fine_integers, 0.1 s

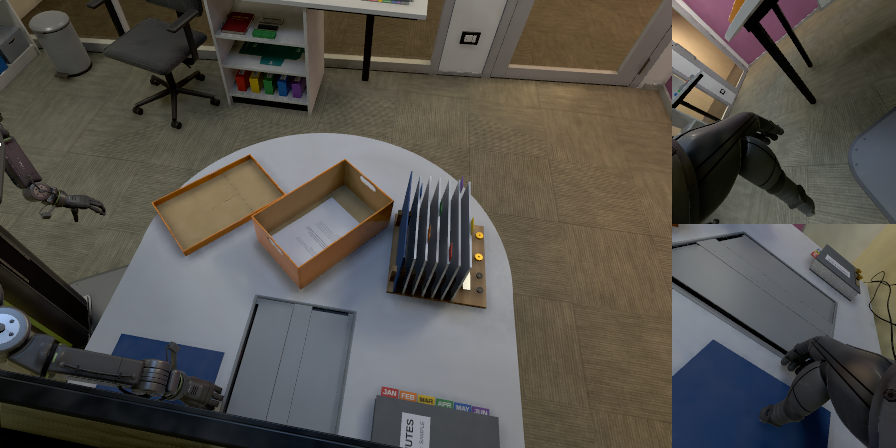R 425 -614 782, -10 23 -97, 80 -56 -21, 60, tips 13 3 105, 18 75 105, 3 76 105, -10 76 102, -23 78 91. L 107 244 593, 0 0 -100, -100 0 0, 81, tips 13 10 103, 18 -89 104, 3 -90 105, -11 -90 102, -24 -88 86. Base. Camera 630 -977 1914, 22 53 -82, 93 -37 1
42532,-61415,78168,-25740,-13161,-240,5971,1259,316,10467,1760,7542,10546,337,7551,10525,-1044,7627,10224,-2348,7753,9079,10675,24426,59305,22164,-22252,2,8060,1262,1035,10330,1773,-8906,10425,337,-8955,10524,-1054,-9011,10210,-2367,-8788,8573,0,0,0

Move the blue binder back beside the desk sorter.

42595,-61498,77561,-25810,-13174,-231,6009,1273,333,10454,1761,7500,10538,337,7513,10527,-1049,7649,10223,-2343,7740,9084,10655,24422,59305,22164,-22251,23,8060,1261,1035,10330,1774,-8906,10425,337,-8955,10524,-1055,-9011,10210,-2367,-8788,8574,6,9,0
